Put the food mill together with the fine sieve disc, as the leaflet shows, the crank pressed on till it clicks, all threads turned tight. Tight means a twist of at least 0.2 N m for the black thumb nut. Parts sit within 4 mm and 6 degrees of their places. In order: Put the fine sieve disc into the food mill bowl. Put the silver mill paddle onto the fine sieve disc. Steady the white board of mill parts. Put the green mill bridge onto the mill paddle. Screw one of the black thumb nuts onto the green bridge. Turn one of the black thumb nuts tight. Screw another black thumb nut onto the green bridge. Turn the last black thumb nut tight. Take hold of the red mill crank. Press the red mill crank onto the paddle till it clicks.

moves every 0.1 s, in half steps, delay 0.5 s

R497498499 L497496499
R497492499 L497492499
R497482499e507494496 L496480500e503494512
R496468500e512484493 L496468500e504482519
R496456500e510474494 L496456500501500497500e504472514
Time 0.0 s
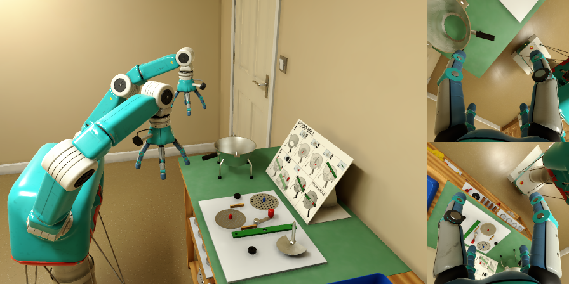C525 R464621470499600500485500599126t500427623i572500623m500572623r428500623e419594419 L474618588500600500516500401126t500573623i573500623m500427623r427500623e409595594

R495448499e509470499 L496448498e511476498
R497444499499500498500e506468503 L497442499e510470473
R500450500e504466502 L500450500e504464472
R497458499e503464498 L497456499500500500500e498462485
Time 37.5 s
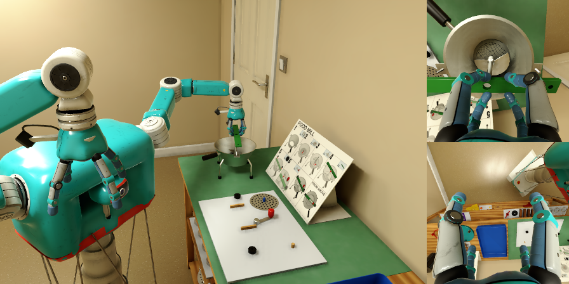C525 R447584377500600501558500582126t500427623i572500623m500572623r428500623e384565368 L528658617504600501428502569036t500524622i525500622m500474622r474500622e454604609

L498506501
L498504501
L497500499
L496500500
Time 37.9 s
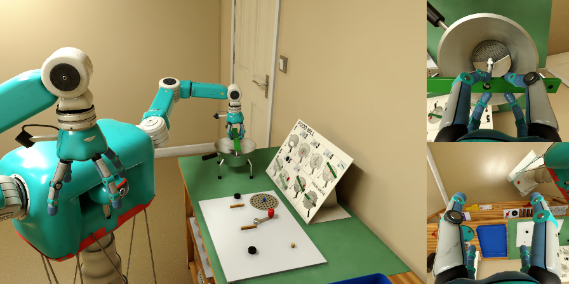C525 R447584377500600501558500582126t500427623i572500623m500572623r428500623e384565368 L528663617505600501428503569036t500524622i525500622m500474622r474500622e453604610

L494500501e494508501
Lt500485494i479501490m499522490r522501490
L496498500i479501490m499522490r522501490
Li479501490m499522490r522501490
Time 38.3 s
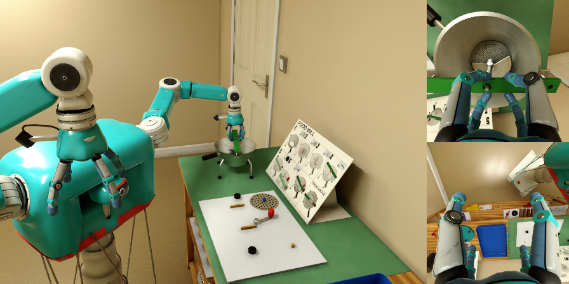C525 R447584377500600501558500582126t500427623i572500623m500572623r428500623e384565368 L528665617506600501428503569036t500524622i525500622m500474622r474500622e453605610

L497500499i479501490m499522490r522501490
L500502500i479501490m499522489r522501490
Li479501490m499522490r522501490
Li479501490m499522490r522501490
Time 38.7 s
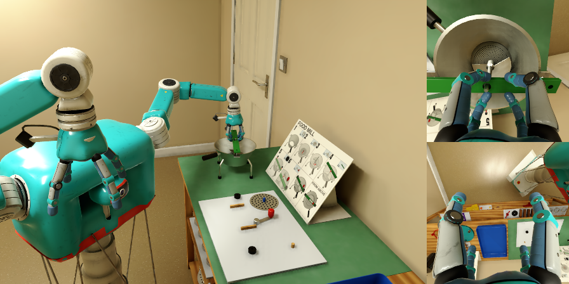C525 R447584377500600501558500582126t500427623i572500623m500572623r428500623e384565368 L527665617506600501428503569036t500524622i525500622m500474622r474500622e452606610

L500498500i479501490m499522490r522501490
Li479501490m499522490r522501490
Li479501490m499522490r522501490
Li479501490m499522490r522501490
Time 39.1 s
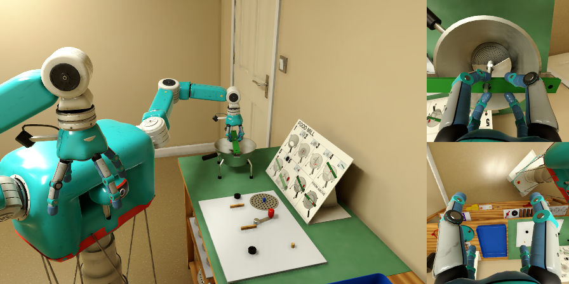C525 R447584377500600501558500582126t500427623i572500623m500572623r428500623e384565368 L527665617505600501428503569036t500524622i525500622m500474622r474500622e452606610

L500502500i479501490m499522490r522501490
L498512501i479501490m499522490r522501490
L498516501i479501490m498522490r522501490e503490498
L498514501i479501490m498522490r522501490e502484496
L498508501i479501490m498522490r522501490
Li479501490m498522490r522501490
L500498500t500485493i479501490m498522490r522501490
Li479501490m498522490r522501490
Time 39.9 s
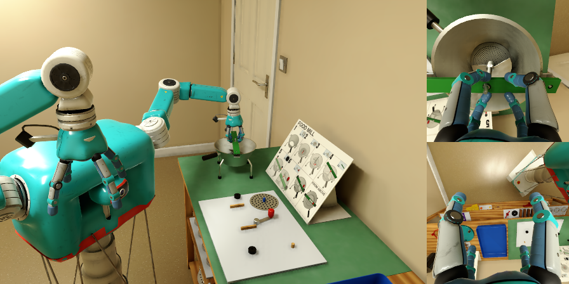C525 R447584377500600501558500582126t500427623i572500623m500572623r428500623e384565368 L527667617505600501428503569036t500524622i525500622m500474622r474500622e452606610

Li479501490m498522490r522501490
Lt500492497i489501496m499512496r512501496
L498498501500498500500t500500501i499500500m500501500r501500500
Lt500502500i501500500m500499500r499500500
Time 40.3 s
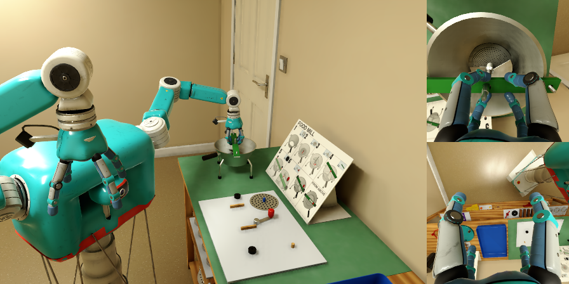C525 R447584377500600501558500582126t500427623i572500623m500572623r428500623e384565368 L527669617505600501428503569036t500524622i525500622m500474622r474500622e453604609

L498496501t500502500i502500500m500498500r498500500
L500488500t500503500i503500500m500497500r497500500
L500478500t500505500i505500500m500495500r495500500
L498464501t500506500i506500500m500494500r495500500
L498448501i504500500m500497500r497500500
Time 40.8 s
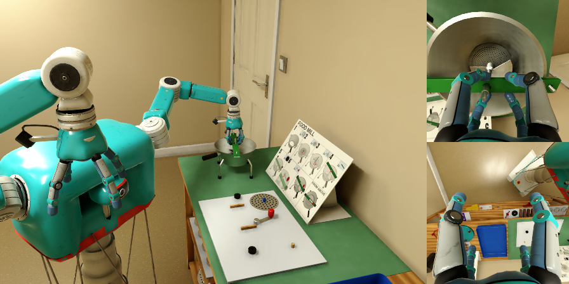C525 R447584377500600501558500582126t500427623i572500623m500572623r428500623e384565368 L527669617505600501427503569039t500526623i526500623m500473623r473500623e453604609

L501442474500512500500t500502500
L504450431502530499500e497496499
L506468395503542501500e507500500
L506484376501544502500e524498498
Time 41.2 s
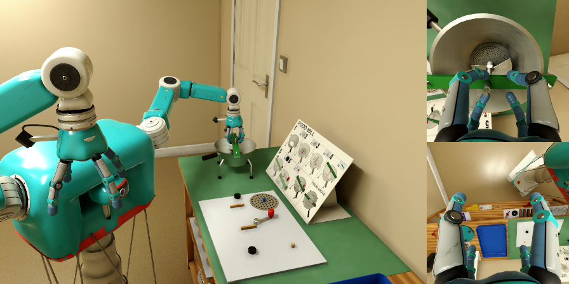C525 R447584377500600501558500582126t500427623i572500623m500572623r428500623e384565368 L527666617505600501427503569047t500530623i530500623m500469623r469500623e452603609

L505496370501546502500e535498496
L505502370501546502500e547500493
L507506369501548502500e558496489
L506508371501548502500e571494482
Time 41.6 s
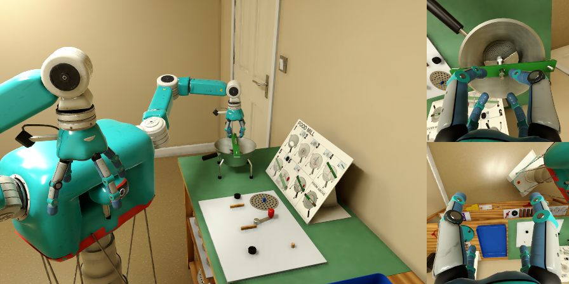C525 R447584377500600501558500582126t500427623i572500623m500572623r428500623e384565368 L527656607506600501438503579053t500533623i533500623m500467623r467500623e451601609

L505512370501546502500e581496476
L506514371501546502500e589498469
L506514371501548502500
L506514371499546503500
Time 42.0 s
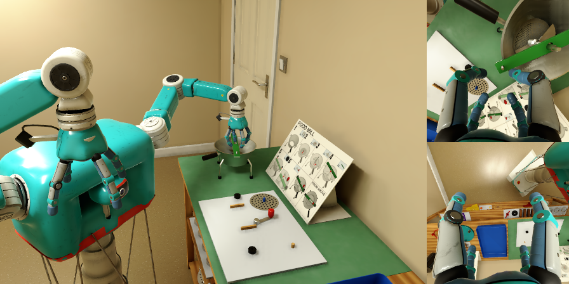C525 R447584377500600501558500582126t500427623i572500623m500572623r428500623e384565368 L529655578505600501469501595053t500533623i533500623m500467623r467500623e459601608

L506516371498546501500
L507516373500544500500
L506518371500544500500
L504522372500546500500
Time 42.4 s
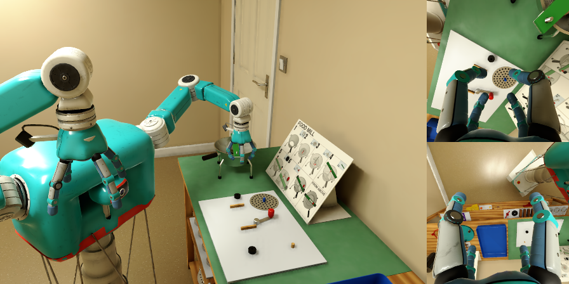C525 R447584377500600501558500582126t500427623i572500623m500572623r428500623e384565368 L530659549503600501506499600053t500533623i533500623m500467623r467500623e476600603

L505526374501548502500e576508396
L506530376499550503500
L506536379498548501500
L505548381500546500500
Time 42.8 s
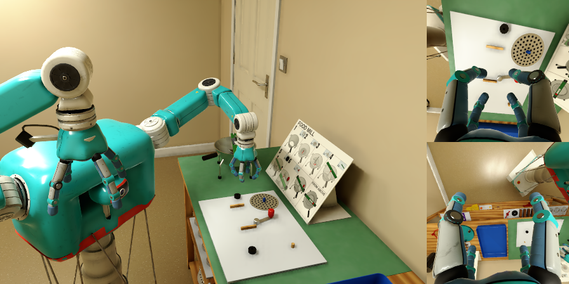C525 R447584377500600501558500582126t500427623i572500623m500572623r428500623e384565368 L532663520502600501540499592053t500533623i533500623m500467623r467500623e499599588

L503562394500546500500
L503578415498546501500
L503578442497536499500
L502564471499520498500
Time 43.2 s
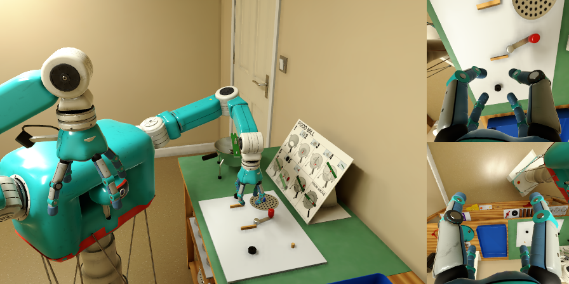C525 R447584377500600501558500582126t500427623i572500623m500572623r428500623e384565368 L533670491500600500571500571053t500533623i533500623m500467623r467500623e516602564

L499542491499510498500
L497522499
L498508501
hold
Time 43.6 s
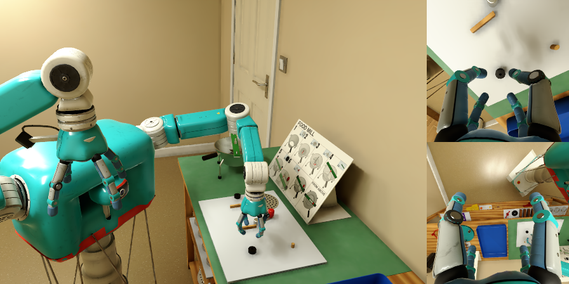C525 R447584377500600501558500582126t500427623i572500623m500572623r428500623e384565368 L534685470499600500590501543053t500533623i533500623m500467623r467500623e524611541

hold
hold
hold
hold
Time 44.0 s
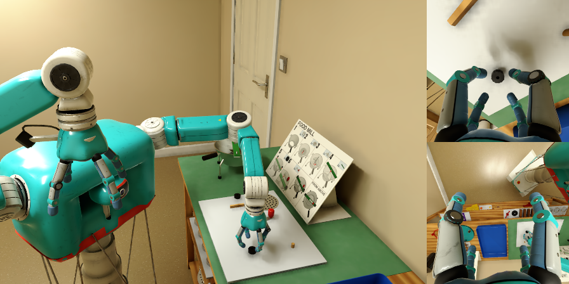C525 R447584377500600501558500582126t500427623i572500623m500572623r428500623e384565368 L534694467500600500593500536053t500533623i533500623m500467623r467500623e525617536

L499508503t500495500i496500500m500504500r505500500
L500520504
L499526503t500495500m500504500e500506493
L500526500t500495500i496500500m500504500r505500500e500508493
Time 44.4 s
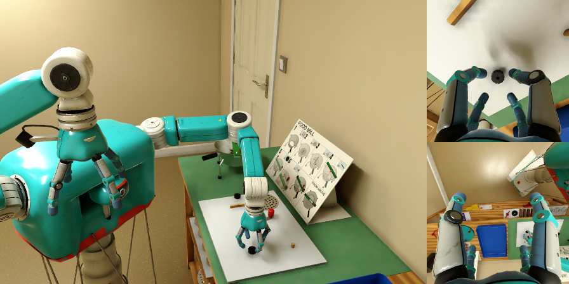C525 R447584377500600501558500582126t500427623i572500623m500572623r428500623e384565368 L534694467500600500593500536053t500533623i533500623m500467623r467500623e525618536

L500518500500500500500t500495500i496500500m500504500r504500500
L499512503t500495500m500504500r504500500
Lt500495500i496500500m500504500r505500500
Lt500495500i496500500m500504500
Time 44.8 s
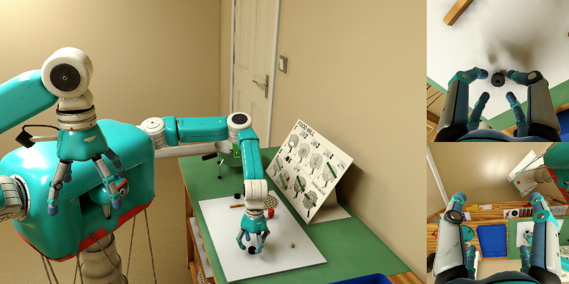C525 R447584377500600501558500582126t500427623i572500623m500572623r428500623e384565368 L534697468500600500593500536046t500529623i530500623m500470623r470500623e525619536

Lt500495500m500504500r505500500
Lt500495500i496500500m500504500r505500500
Lt500495500i496500500m500504500r505500500
Lt500495500m500504500r505500500
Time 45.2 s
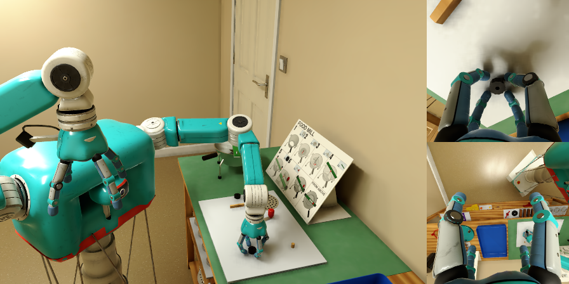C525 R447584377500600501558500582126t500427623i572500623m500572623r428500623e384565368 L534702468500600500593500536036t500523623i526500623m500474623r475500623e526621535

Lt500501500i496500500m500499500r505500500
Lt500501500i496500501r500500499
L498496501i496500500m500500499r500500499
L498484501t500494498i495500498m500507498r507500497
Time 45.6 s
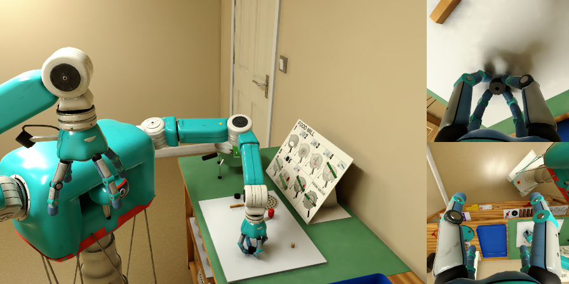C525 R447584377500600501558500582126t500427623i572500623m500572623r428500623e384565368 L534702468500600500593500536026t500517623i522500623m500478623r480500623e526621535

L499468503500498500500t500489495i488500493m500515494r515500493
L499444510500490500500t500491496i490500494m500513495r514500494
L497424523500480500500t500491496i488500494m500514494r515500494
L495414551500462500500t500490495i486500493m500516493r517500492
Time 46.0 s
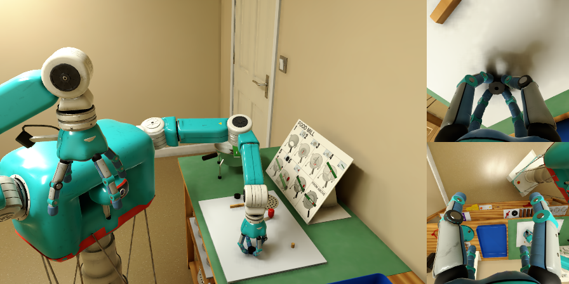C525 R447584377500600501558500582126t500427623i572500623m500572623r428500623e384565368 L534701468500600500593500536026t500517624i519500624m500478623r482500623e526621535

L495412579500448500500t500489494i485500493m500518492r518500491
L495426603500444500500t500488494i484500492m500519491r519500490
L494442617500446500500t500487493i482500490m500521489r521500488
L493454627501444502500t500485492i480500489m500523488r523500487
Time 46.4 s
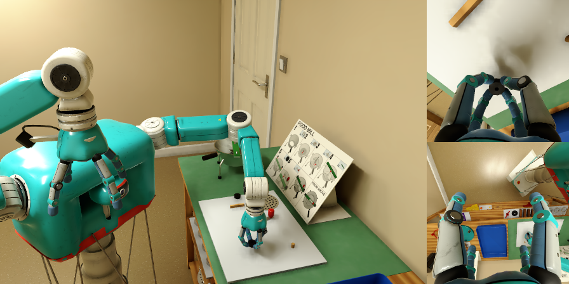C525 R447584377500600501558500582126t500427623i572500623m500572623r428500623e384565368 L534693469500600500591500541021t500515623i518500622m500480623r483500623e525617537

L494460629501440502500t500485491i479500488m500524487r524500485
L494464629501442502500
L492466630500444500500
L494468629500446500500t500487493i481500490m501522488r522500487
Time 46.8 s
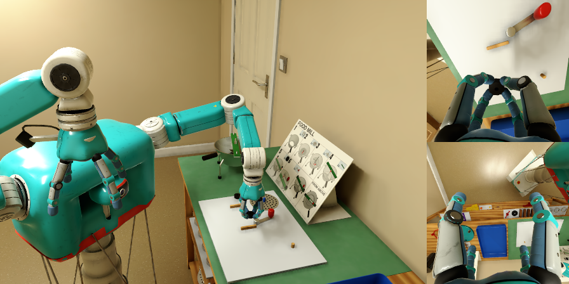C525 R447584377500600501558500582126t500427623i572500623m500572623r428500623e384565368 L534676488501600500569500572020t500514623i517500622m500480623r484500623e521607554

L494468629501446502500m501522488
L494470629501446502500m501522488
L494470629500446500500m501522488e406500557
L495470630502446499500e410506548
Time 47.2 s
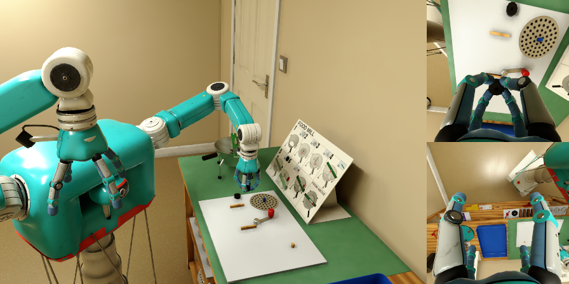C525 R447584377500600501558500582126t500427623i572500623m500572623r428500623e384565368 L532667516500600500531500595020t500513622i517500622m500480623r484500623e507602579

L495472630500448500500
L495474630501444502500
L494476629503440501500
L493478631502440499500i482499491m501523488r522499487e447504512
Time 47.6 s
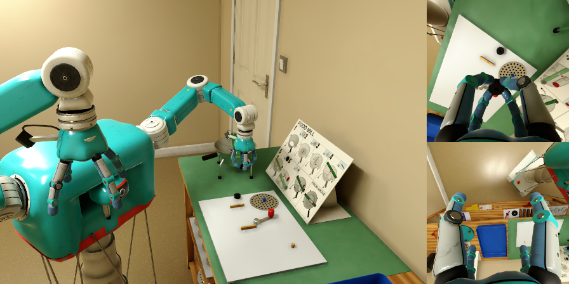C525 R447584377500600501557500582126t500427623i572500623m500572623r428500623e384565368 L531661545500600500489500599020t500514622i517500622m500480623r484500623e486599597

L494482633500438500500i482499491m501523488r522499487
L494486633500440500500i482499491m501523488r522499487
L495490630503442501500t500485492i479499489m501525486r524499485
L496494632502444499500i480499489m501525486r524499485e496500500
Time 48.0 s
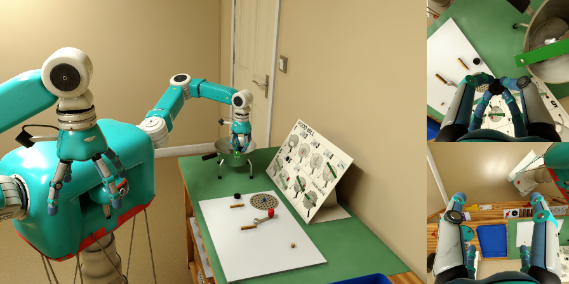C525 R447584377500600501558500582126t500427623i572500623m500572623r428500623e384565368 L530655574500600500449500586020t500514622i517500622m500480623r484500623e467600606

L495498630502448499500i480499489m502525486r524499485e507504500
L496502628502452499500i480499489m502525486r524499485e521506500
L495506614502458499500i480499489m502525486r524499485e531506498
L497518578502468499500i480499489m502525486r524499485e527508498
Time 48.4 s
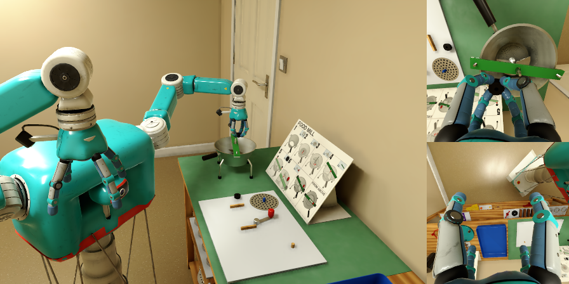C525 R447584377500600501558500582126t500427623i572500623m500572623r428500623e384565368 L529652603500600500416500554020t500514622i517500622m500480623r484500623e457599608

L499528542503476501500i480499489m502525486r524499485
L500522516i480499489m502525486r524499485
L500512504500496500500i480499490m502525486r524499485
Li480498490m502525486r524499485
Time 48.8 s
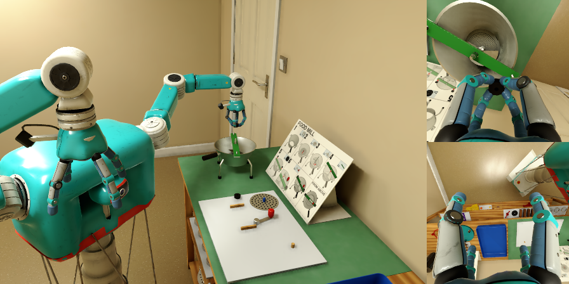C525 R447584377500600501558500582126t500427623i572500623m500572623r428500623e384565368 L528652632500600500401500517020t500514623i517500622m500480623r484500623e459600608

L500500500i480498490m502525486r524499485
Li480498489m502525486r524498485
Li480498489m502525486r524498485
Li480498489m502525486r525498485
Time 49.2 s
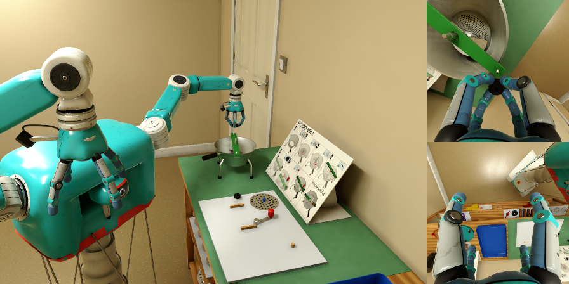C525 R447584377500600501558500582126t500427623i572500623m500572623r428500623e384565368 L528657640500600501400500503020t500514623i517500622m500480623r484500623e463601607

Li480498489m503525486r525498485
Li480498489m503525485r525498484
Li480498489m503525485r525498484
L497500499i480498489m503525485r525498484
L493508495t501485491i480498489m503525485r525498484
L486516492t501485491i480498489m503525485r525498484
L488518495t501485491i480498489m503525485r525498484
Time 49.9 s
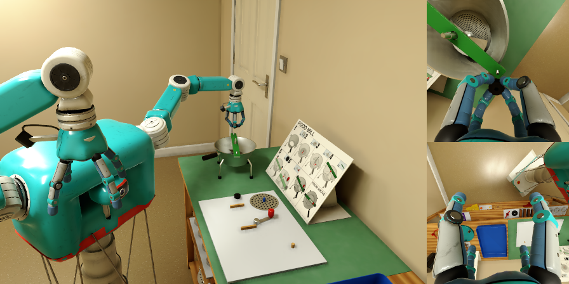C525 R447584377500600501558500582126t500427623i572500623m500572623r428500623e384565368 L528658640500600501400500502020t500514623i517500622m500480623r484500623e463601607

L495518499t501485492i480498490m503525486r525498485
L500512500t501485492i480498490m503525486r525498485
L501508502i480498489m503525485r525498484
L504504502t501485492i480498489m503525486r524498485
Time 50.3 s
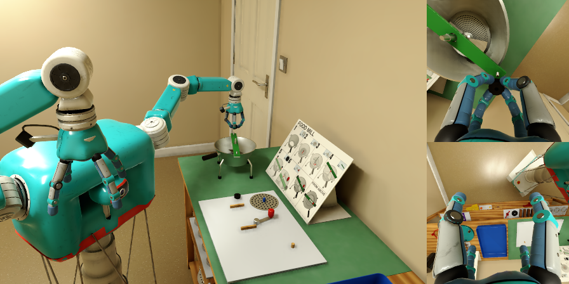C525 R447584377500600501558500582126t500427623i572500623m500572623r428500623e384565368 L527659639500600501400500502020t500514623i517500622m500480622r484500623e462601607

L504504502t501485492i480498489m503525486r524498485
L501504502t501485492i480498489m503525486r524498485
L498504501t501485492i480498489m503525486r524498485
Lt501485492i480498489m503525486r524498485
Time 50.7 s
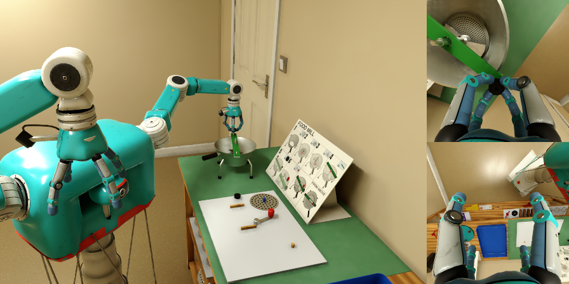C525 R447584377500600501558500582126t500427623i572500623m500572623r428500623e384565368 L526663639500600501400500502020t500514623i517500623m500480622r484500623e461602608

L498498501502498499500t501485492i480498489m503525486r524498485
Lt501485492i480498489m504525486r524498485
Lt501485491i480498489m504525485r524498485
L500500500t501485491i480498489m504525485r524498485
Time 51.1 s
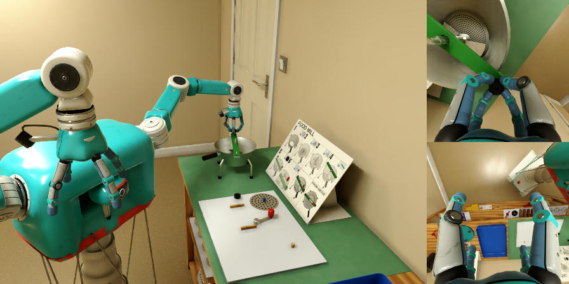C525 R447584377500600501558500582126t500427623i572500623m500572623r428500623e384565368 L526664639500600501400500502020t500514623i517500622m500481622r484500623e462602608

L500502500t501485491i480498489m504525485r524498485
L500504500t501486492i480498489m504525485r524498485
L500504500t501486492i480498489m504525485r524498485
L498504501500508500500t501486492i480498489m504525485r524498485
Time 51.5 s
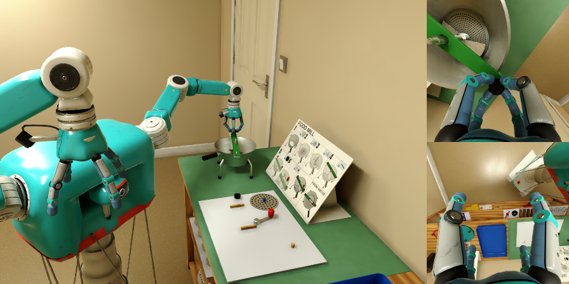C525 R447584377500600501558500582126t500427623i572500623m500572623r428500623e384565368 L526665639500600501400500501020t500514623i517500622m500481622r484500623e461602608

L499504503500548500500t501486492i480498489m504525485r524498485e498512504
L500502504498592501500t501486492i480498489m504525486r524498485
L502502503498610501500t501486492i480498489m504525486r524498485
L502504503500614500500t501486492i480498489m504525485r524498485e499514503
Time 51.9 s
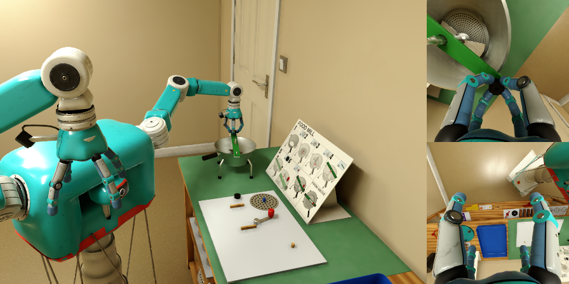C525 R447584377500600501558500582126t500427623i572500623m500572623r428500623e384565368 L526666639500600501400500501020t500514623i517500622m500481622r484500623e461602608

L501502502500614500500t501486492i480498489m504525485r524498485
L503502501500616500500t501486492i480498489m504525485r524498485e499514503
L503504501500616500500t501486492i480498489m504525485r524498485
L503502501500614500500t501486492i480498490m504525486r524498485
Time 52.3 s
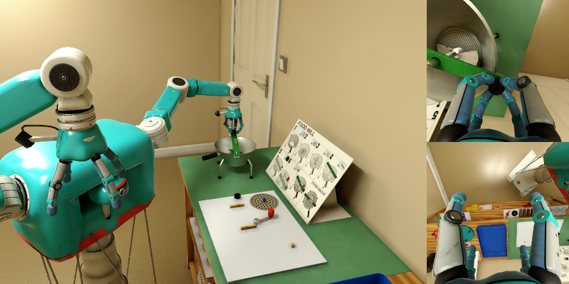C525 R447584377500600501558500582126t500427623i572500623m500572623r428500623e384565368 L526666639500600500411500546020t500514623i517500622m500480622r484500623e461604608

L502502499500616500500t501486492i480498489m504525485r524498485e502512503
L502504499500616500500t501486492i480498489m504525485r524498485
L502504499500616500500t501486492i480498489m504525485r524498485
L501502497501614502500t501486492i480498489m504525485r524498485e501510502
